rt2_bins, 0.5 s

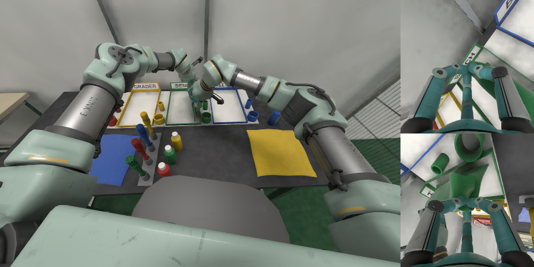R 626 108 959, 38 38 -85, -67 75 3, 8, tips 0 -12 146, 6 4 143, -14 7 145. L 825 177 962, 71 2 -71, -22 -94 -25, 2, tips 0 11 144, 6 -3 142, -7 -4 143. Base. Head 8 52. Camera 103 11 1381, 60 9 -79, 14 -99 0

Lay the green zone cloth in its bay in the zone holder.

0 126 141 117 128 128 128 255 128 128 128 128 128 128 128 128 128 125 143 119 128 128 128 247 128 128 128 128 128 128 128 128 128 128 128 128 128 128
